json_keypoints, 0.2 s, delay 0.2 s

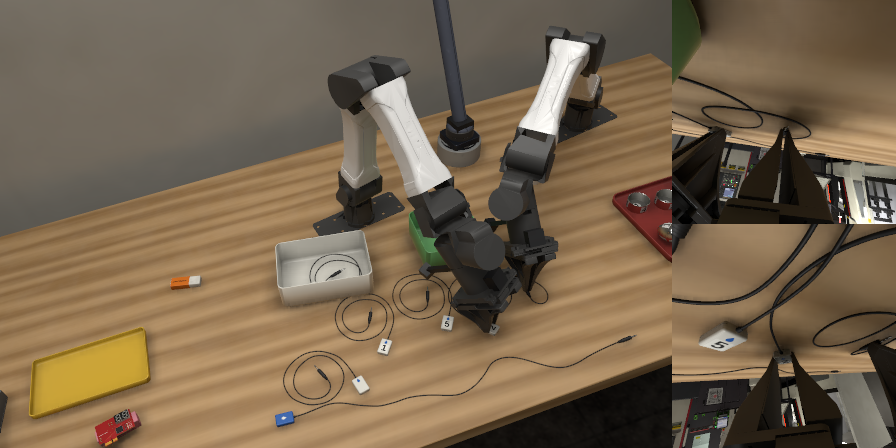R 434 -236 834, 55 26 -79, -43 90 0, 19. L 400 -123 834, 64 -16 -75, 25 97 0, 5. Camera 910 -663 1738, -66 24 -71, 44 89 -11
{"right": {"points": [367.1, -267.3, 928.2, 442.0, -253.2, 833.5, 425.3, -218.2, 833.6]}, "left": {"points": [323.8, -103.6, 923.8, 403.3, -111.3, 833.5, 397.2, -135.3, 833.5]}}

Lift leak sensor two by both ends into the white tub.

{"right": {"points": [363.4, -267.9, 971.2, 435.3, -250.8, 875.5, 423.5, -224.5, 875.7]}, "left": {"points": [319.9, -101.4, 959.1, 399.0, -113.9, 869.1, 393.1, -133.0, 868.8]}}
